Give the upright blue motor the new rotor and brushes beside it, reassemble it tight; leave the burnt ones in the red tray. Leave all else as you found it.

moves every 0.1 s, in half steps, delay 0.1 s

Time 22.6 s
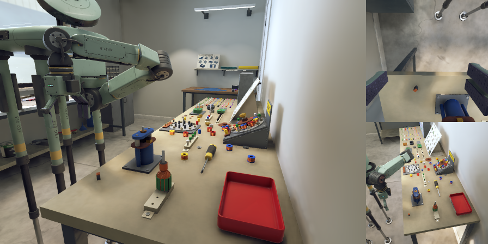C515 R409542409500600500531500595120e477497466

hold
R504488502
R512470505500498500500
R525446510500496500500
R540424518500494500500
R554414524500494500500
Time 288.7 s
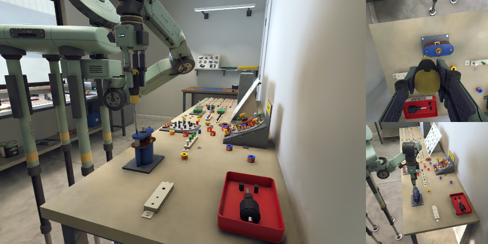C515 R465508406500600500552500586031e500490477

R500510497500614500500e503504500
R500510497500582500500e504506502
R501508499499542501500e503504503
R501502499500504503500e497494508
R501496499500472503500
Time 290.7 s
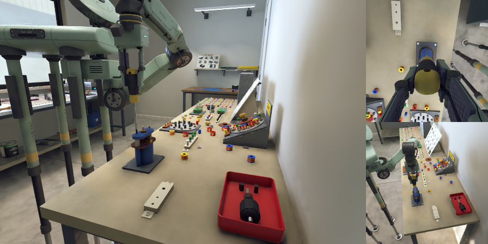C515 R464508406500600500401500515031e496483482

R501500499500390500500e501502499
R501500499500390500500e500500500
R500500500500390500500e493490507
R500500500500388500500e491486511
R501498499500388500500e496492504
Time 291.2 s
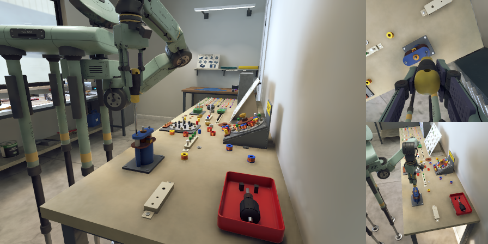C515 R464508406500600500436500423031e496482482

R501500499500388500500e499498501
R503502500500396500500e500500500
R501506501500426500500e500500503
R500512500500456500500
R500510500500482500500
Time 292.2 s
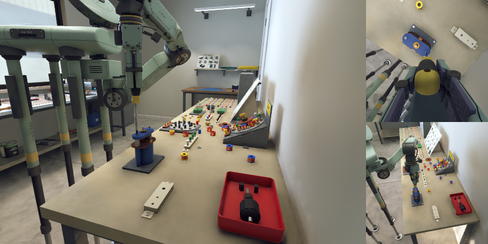C515 R464508406501600500520500402031e496483483

R500510500501618501500e521544473
R500510500501614501500e510522491
R501510501501618501500e506510500
R501510501501618501500e504506502
R501510501501616501500e504506502
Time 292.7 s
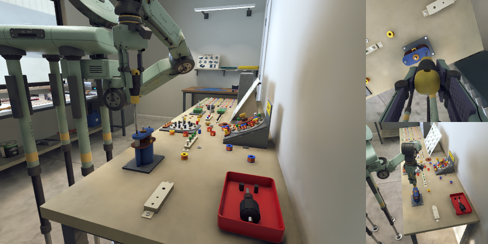C515 R464508406501600500423500436031e500490477

R501510501501616501500e503506500
R503510500501616501500e503504500
R503510500501618501500e503504500
R503510500501616501500e503504500
R501510499500616500500e501504501
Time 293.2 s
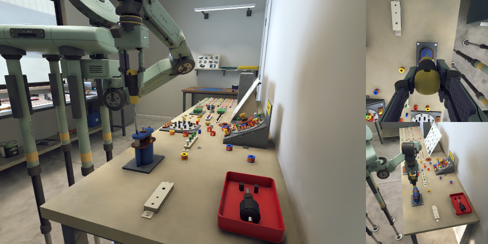C515 R464508406500600499407500537031e500491477

R501510499500618500500e501504501
R503510500500616500500e503504500
R503510500500616500500e503504500
R504510499500618500500e503504500
R503510497501618499500e501504499
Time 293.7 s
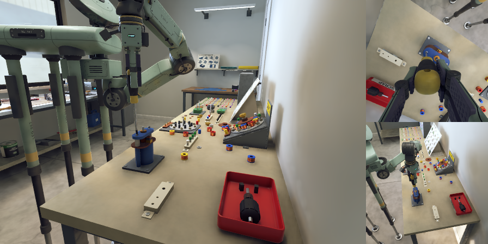C515 R464508406500600499489501599031e500491477

R503510497500614500500e501502499
R503510497500616500500e501502501
R503510497500616500500e501504501
R500510497500610500500e503504500
R500510497500580500500e503504500
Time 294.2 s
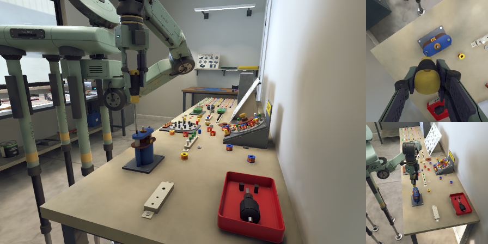C515 R465508406500600500582500557031e500491477

R500508497500542500500e503502503
R501502499499506501500e498494507
R500496500499474501500
R499494501499434501500
R499496501500404500500
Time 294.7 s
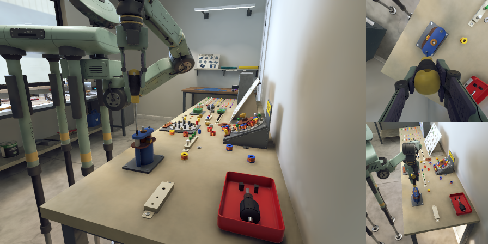C515 R465508406500600500595500532031e499489478

R499498501500390500500e483470523
R500498500500390500500e497494506
R500500500500390500500e504506496
R500500500500392500500e503504497
R497500500500390500500e497496503
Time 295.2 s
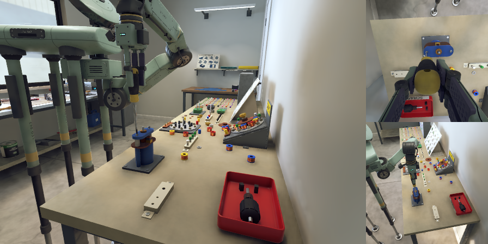C515 R464508406500600500526500597031e496483482

R497500500500388500500e499498501
R500500500500390500500e501502499
R501500499500388500500e502504496
R500500497500390500500e503506494
R499500499500388500500e502504496
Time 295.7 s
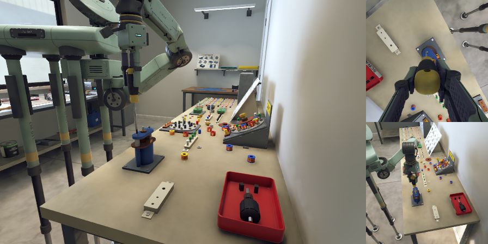C515 R464508406500600500430500571031e496483482

R500500500500388500500e497496503
R500498500500388500500e494492505
R500498500500392500500e492486510
R501500499500390500500e494488508
R501500499500388500500e497496503
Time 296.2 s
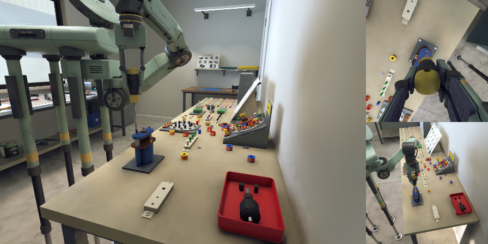C515 R464508406500600500403500475031e495482483

R500500500500390500500e500502500
R500500500500388500500e500500500
R500500500500390500500e500500500
R501500499500390500500e500500500
R503500500500396500500e500500500
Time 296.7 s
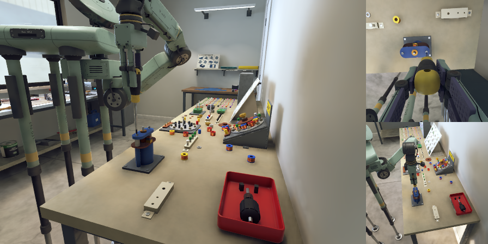C515 R464508406500600500474500404031e495481483

R501506501500424500500e501500501
R500514500500456500500
R500510500500482500500
hold
hold
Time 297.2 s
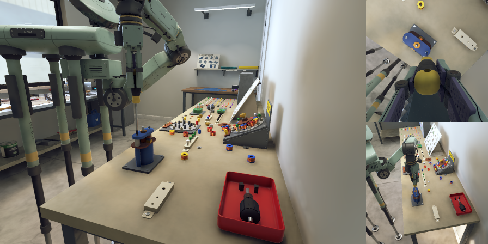C515 R464509406501600500533500406031e495480484

R499510499501548501500e519532480
R499510499500596500500e532554463
R499510499501614501500e530558462
R500510500501616501500e521544473
R499510501501616501500e512524489
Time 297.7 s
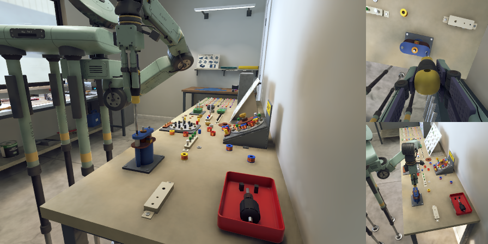C515 R464509406501600500477500403031e499488478

R501510501501618501500e507512499
R501510501501616501500e504508502
R501510501501614501500e503506503
R501510501501616501500e503504503
R503510500501618501500e503504500
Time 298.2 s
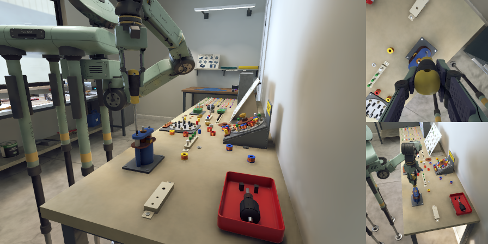C515 R464509406501600499404500473031e500491477

R501510499503618500500e503504500
R501510499503618500500e503504500
R503510500501616501500e503504503
R503510500501618501500e503506503
R503510500500616500500e504506502
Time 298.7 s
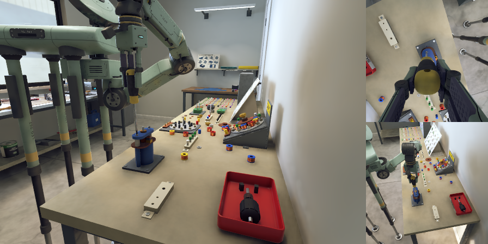C515 R464509406500600500431500573031e500491477

R501510499500614500500e503504500
R501510499500616500500e503504500
R503510497500616500500e501504501
R503510497500618500500e501502501
R503510497500616500500e503504500
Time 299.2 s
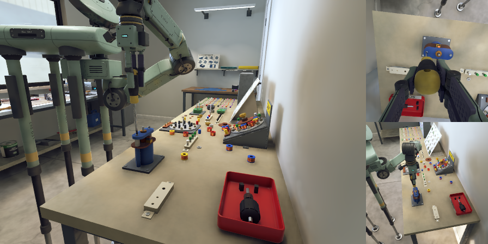C515 R464509406500600500532500595031e500491477

R501510499500618500500e503504500
R501510499500610500500e503504500
R500510497500580500500e501502501
R500508497500544500500e501502501
R501502499499504501500e498494507
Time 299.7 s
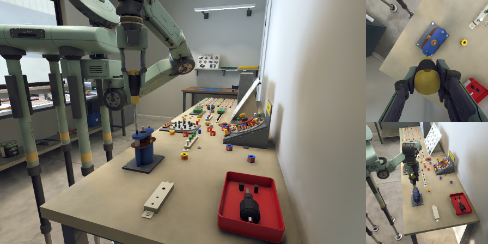C515 R464509406500600500596499528031e500491477

R501496501499472501500
R500494500499436501500
R499496501500406500500
R499498501500392500500e483470520
R500498500500390500500e496494504
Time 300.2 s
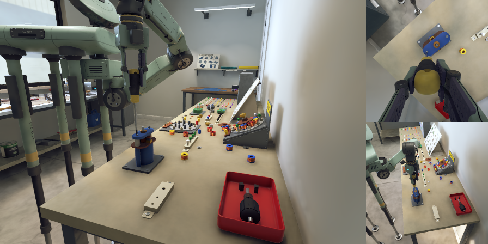C515 R464508406500600500578500563031e497484482

R499500499500388500500e503506497
R499500499500388500500e503504497
R499500501500390500500e498496504
R500500500500390500500e500500503
R499500499500390500500e501502499
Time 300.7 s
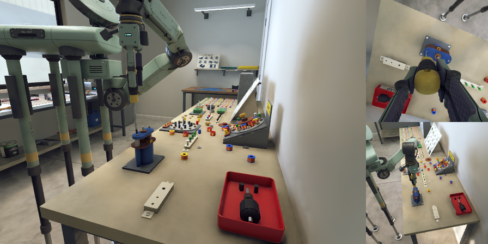C515 R464508406500600500485500599031e496483482

R499500499500388500500e501502499
R500500500500390500500e500500500
R500500500500390500500e501504499
R501500499500390500500e500500500
R500500497500388500500e497496503
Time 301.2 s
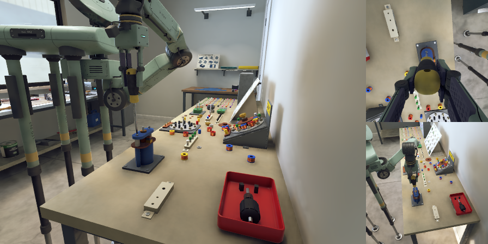C515 R464508406500600500407500537031e496483482

R499498499500388500500e499498501
R500500500500390500500e503506497
R501500499500390500500e503504497
R501500499500390500500e500498503
R500500500500388500500e500498500
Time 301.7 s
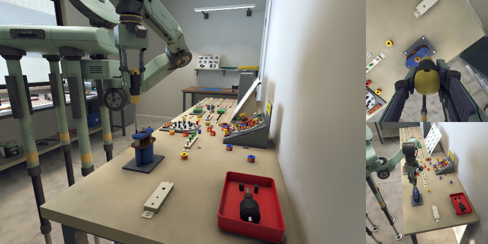C515 R464508406500600500422500438031e496484482

R501500501500388500500e500502500
R501500501500388500500e501502499
R501500501500396500500e500500500
R500506500500426500500e504506499
R500514500500460500500
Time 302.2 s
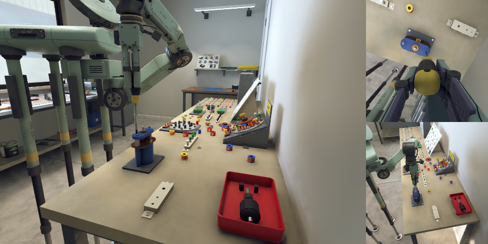C515 R465508406500600500514500401031e496483482

R500510500500482500500
hold
R501510499
R501510499501500501500
R501510499501508501500e507512493
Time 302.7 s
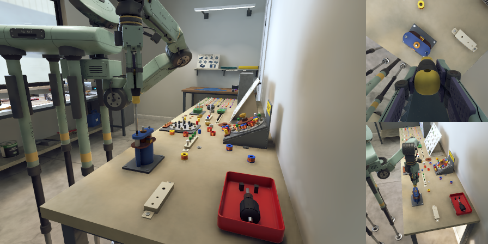C515 R464509406500600500533499406031e496483483

R499510499501548501500e518532481
R499510499501592501500e524548467
R499510499501614501500e521544470
R500510500501618501500e512526486
R499510501501614501500e507512499
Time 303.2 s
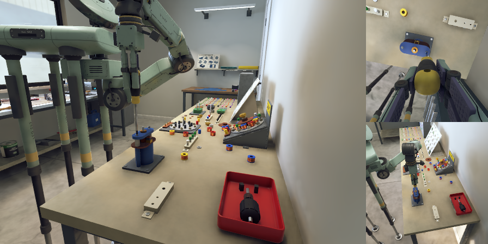C515 R464509406501600500477500403031e500490477

R500510503501616501500e506508503
R501510501501618501500e504506502
R501510501501616501500e504506502
R501510501501616501500e503506500
R501510499501616501500e503506500
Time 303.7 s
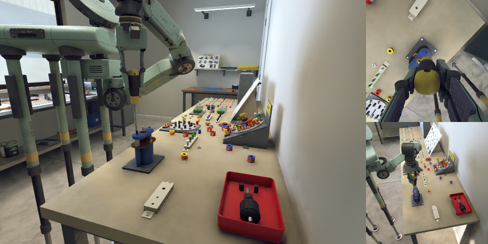C515 R464509406501600499403500474031e500491477

R501510499501616501500e503504500
R503510500501618501500e503504503
R503510500501616501500e503506503
R503510500500614500500e503506500
R501510499500618500500e503504500
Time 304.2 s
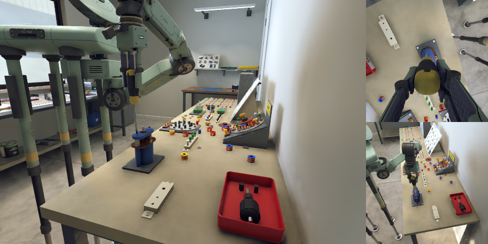C515 R464509406500600499431500572031e500491477

R501510499500618500500e503502500
R501510499500618500500e501502501
R503510497500618500500e501504501
R503510497500616500500e503504500
R503510497500614500500e503504500
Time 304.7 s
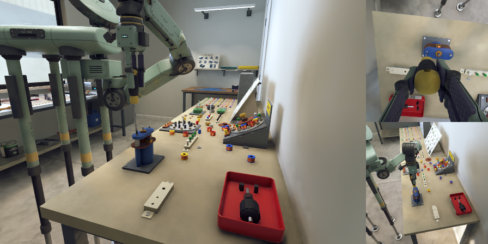C515 R464509406500600500532500595031e500491477

R501510499500616500500e503504500
R500510497500610500500e501504501
R500510497500582500500e501504501
R501508499500544500500e503504503
R501502499499504501500e500494508
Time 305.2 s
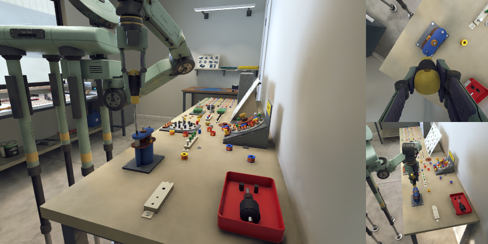C515 R464509406501600500596499528031e500491477

R500496500499472501500
R500494500500434500500
R499494501500406500500
R499498501500392500500e485472522
R500500500500388500500e497494506
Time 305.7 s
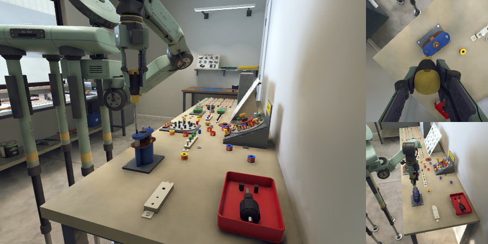C515 R464508406500600500578500562031e497484482

R500500500500390500500e503506497
R500500500500390500500e503504497
R497500500500388500500e498496504
R499500499500390500500e499498501
R499500499500388500500e501502499
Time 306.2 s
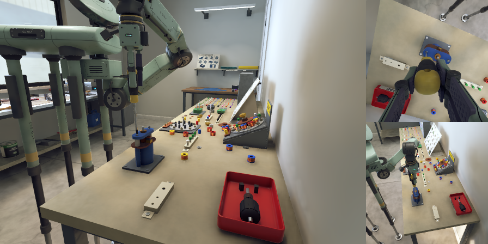C515 R464508406500600500485500599031e496483482

R500500500500390500500e501504499
R500500500500392500500e500500500
R500500500500388500500e503504497
R499498499500390500500e500500500
R500500497500392500500e497496503
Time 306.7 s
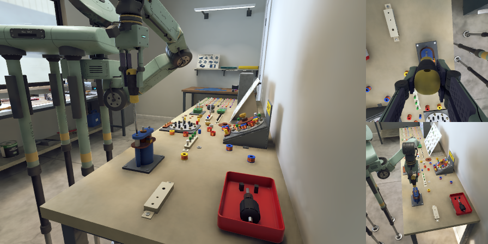C515 R464508406500600500406500535031e497484482

R501500499500392500500e499498501
R500500500500390500500e503504497
R500500500500388500500e502504496
R501500499500390500500e499496501
R501500499500390500500e496492504
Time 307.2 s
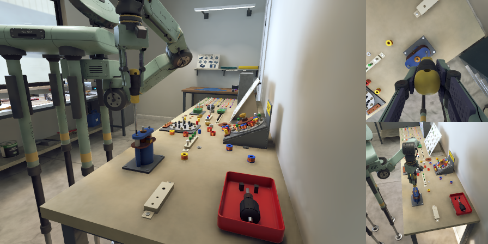C515 R464508406500600500422500437031e497484482

R501498501500388500500e491486508
R501500501500388500500e493490507
R500500500500396500500e497496503
R500508500500424500500e500498503
R500512500500456500500e501500504
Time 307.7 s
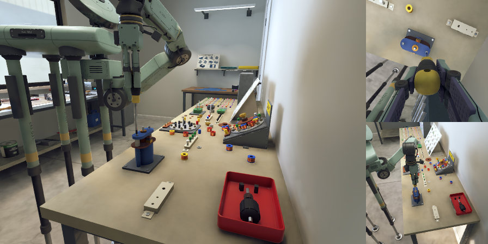C515 R464508406500600500513500401031e495482483

R500510500500480500500
hold
hold
R501510499501550501500
R500510500501600501500
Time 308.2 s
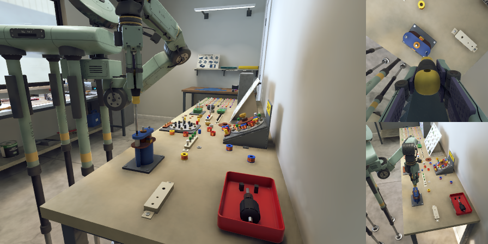C515 R464509406501600500534500406031e495481484

R500510500501618501500e533562459
R500510500501620501500e524550467
R500510500501620501500e512526486
R500510500501622501500e506512497
R500510500501620501500e504508499
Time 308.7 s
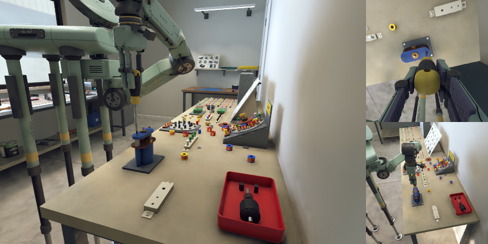C515 R464509406501600499438500422031e500491477

R500510500501616501500e503506500
R500510500501620501500e504506502
R501510501501618501500e504506502
R501510501501620501500e504506502
R501510501501622501500e503506500
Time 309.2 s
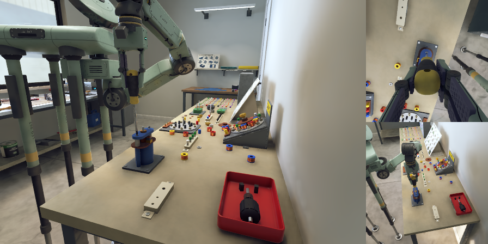C515 R464509406500600499402501520031e500491477

R501508501501620501500e503504500
R503508500501618501500e501502501
R501508499501618499500e500502500
R500508500500618500500e501504499
R503508500500620500500e503504500
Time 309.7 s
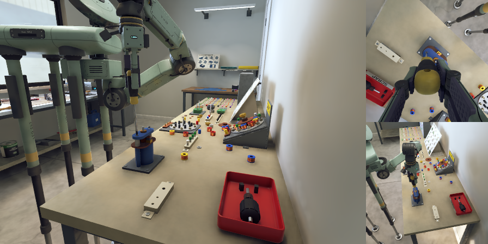C515 R464509406500600500474500597031e500491477

R503508500500618500500e501502501
R501508499500618500500e501502501
R501508499500618500500e501502501
R503508497500620500500e503504500
R503508497500612500500e503504500
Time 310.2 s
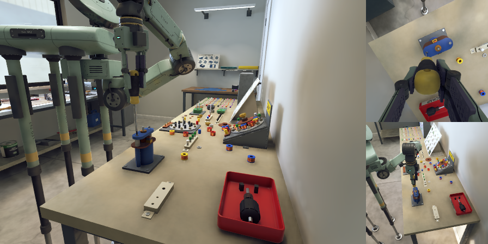C515 R464509406500600500575500566031e500491477

R501508499500568500500e501502501
R501508499500528500500
hold
hold
R500500500499486501500
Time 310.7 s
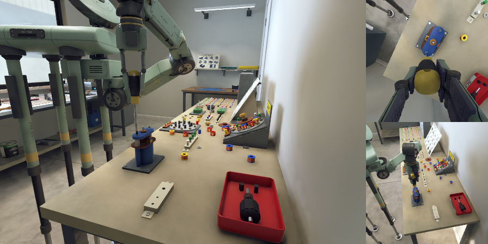C515 R465509406500600500598500520031e500491477

R500492500499464501500
R499490499500432500500
R499494499500406500500
R500498500500392500500e485470522
R499500501500388500500e497494508
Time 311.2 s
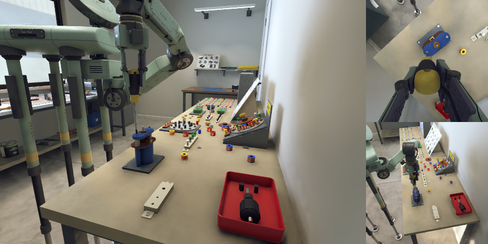C515 R464508406500600500578500563031e497484481

R500502500500390500500e503506497
R500500500500390500500e503504497
R499498499500388500500e500498503
R497500500500390500500e500500500
R500500500500388500500e500502500
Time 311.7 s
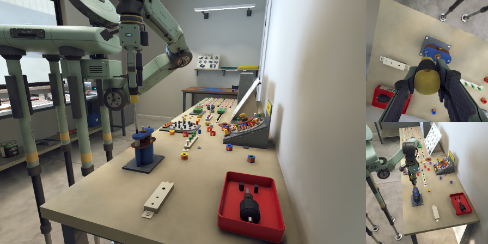C515 R464508406500600500485500599031e496483482

R500500500500392500500e500500500
R499500499500388500500e500498500
R499500499500390500500e502504496
R501500499500390500500e500502500
R501500499500390500500e497496503
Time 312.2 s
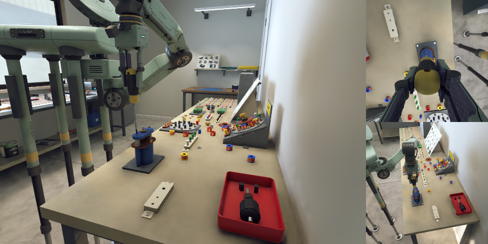C515 R464508406500600500407500536031e496484482

R500498500500392500500e500498500
R500500500500390500500e504506496
R501500499500390500500e503504497
R501500499500390500500e497496503
R500498500500390500500e494492505
